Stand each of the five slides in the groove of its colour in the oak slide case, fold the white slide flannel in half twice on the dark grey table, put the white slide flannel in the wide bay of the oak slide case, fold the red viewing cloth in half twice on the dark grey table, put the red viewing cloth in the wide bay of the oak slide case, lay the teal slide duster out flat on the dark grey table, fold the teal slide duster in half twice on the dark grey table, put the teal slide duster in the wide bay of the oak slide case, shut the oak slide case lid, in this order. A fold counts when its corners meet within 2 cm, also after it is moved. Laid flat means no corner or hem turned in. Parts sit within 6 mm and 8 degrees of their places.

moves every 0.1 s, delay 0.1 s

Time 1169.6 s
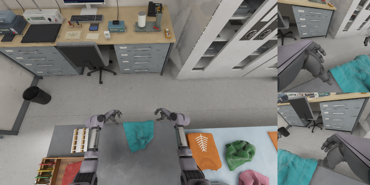C566 R535719292438574475490524597036t515521624i523573625m505572626r489540566l473537559e561653204 L459719289566572477493475403062t511509624i523420626m505443626r489460566l473463559e438653201

Rt498489502m500495501
Rt499493502m500495501
Rt499494501m500494500
Rt498489499m500493499
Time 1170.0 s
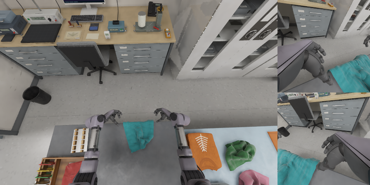C566 R535719292438574475490524597050t513507626i524580625m505564627r489540566l473537559e561653204 L459719289566572477493475403062t511509623i523420626m505443625r489460566l473463559e438653201

Rt498487498m500494498
Rt499489498m500496499
hold
Rt500497499
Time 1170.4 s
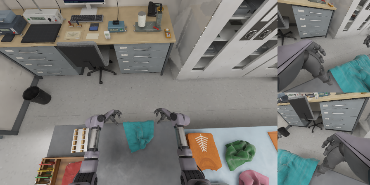C566 R535719292438574475490524597061t511493624i524580625m505557625r489540566l473537559e561653204 L459719289566572477493475403063t511509623i523420626m505443625r489460566l473463559e438653201

hold
hold
R501503500497501500500 L498503500497499500500
R503505501493502501500 L496505500493498499500
R504507502491502501500 L495507501491497498500
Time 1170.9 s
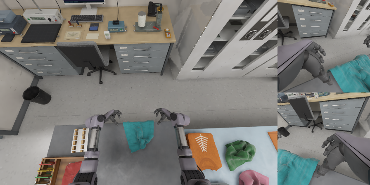C566 R535719292438574474490526596063t511491623i524580625m505557625r489540566l473537559e561653204 L459720289566571476493474404063t511509623i523420626m505443625r489460566l473463559e438653202

R504508502490502501500 L494508501490497498500
R504509501488503502500 L494509501489497498500
R504509501488503502500 L494509501488496498500
R505511501487503502500 L495510501487496498500
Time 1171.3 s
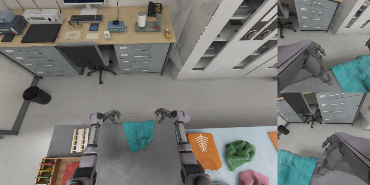C566 R537723292435568466493540591063t511491623i524580625m505557625r489540566l473537559e562652211 L457723289569565469496460408063t511509623i523420626m505443625r489460566l473463559e436652207

R505511501487503502500 L495511500487496498500
R505511501486503501500 L495511500487496497500
R504511500486503501500 L496511500487496497500
R503511498487503502500 L496511499487497498500
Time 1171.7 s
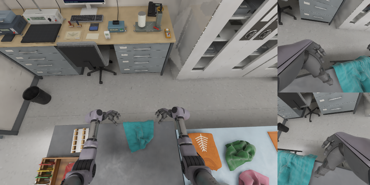C566 R539727292431558456496557582063t511491623i524580625m505557625r489540566l473537559e563651220 L455727289574555461500443418063t511509623i523420626m505443625r489460566l473463559e434651216

R503512496488503502500 L497512496487497498500
R503512496489503501500 L497512496488496498500
R502511496489502501500 L497512496490497498500
R502511497490502501500 L498511497491498499500
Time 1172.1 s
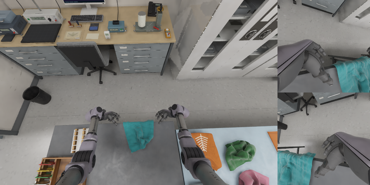C566 R540732291428547450497571570063t511491623i524580625m505557625r489540566l473537559e564649229 L454732287578544456501428430063t511509623i523420626m505443625r489460566l473463559e433648225

R501510498492502501500 L500511497492498499500
R500509498 L501510497
R499508497499500500500 L501508497
R499508497 L501507497
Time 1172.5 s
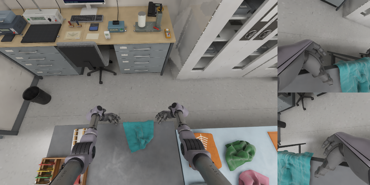C566 R540735289425540447498579562063t511491623i524580625m505557625r489540566l473537559e563645238 L454736286580538454502421438063t511509623i523420626m505443625r489460566l473463559e433645234

R499506498 L501506499
R500503500 L501504500
hold
hold
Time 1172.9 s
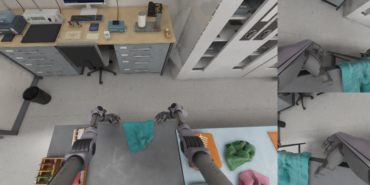C566 R540738289425540446498579561063t511491623i524580625m505557625r489540566l473537559e563644241 L454739285580538454502421438063t511509623i523420626m505443625r489460566l473463559e433644237

hold
hold
hold
L500500501
hold
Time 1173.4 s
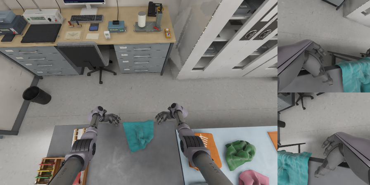C566 R540738289426540446498579562063t511491623i524580625m505557625r489540566l473537559e563644241 L454739285580538454502421438063t511509623i523420626m505443625r489460566l473463559e433644237

hold
L499500500
hold
hold
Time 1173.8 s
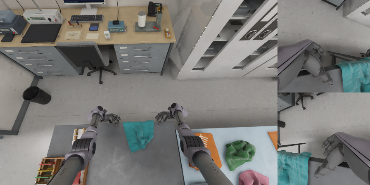C566 R540738288426540446498579562063t511491623i524580625m505557625r489540566l473537559e563644241 L454739285580538454502421438063t511509623i523420626m505443625r489460566l473463559e433643238

L503497503501500501500
L506492506504501502500
L509490506506502502500
L511490506507502502500
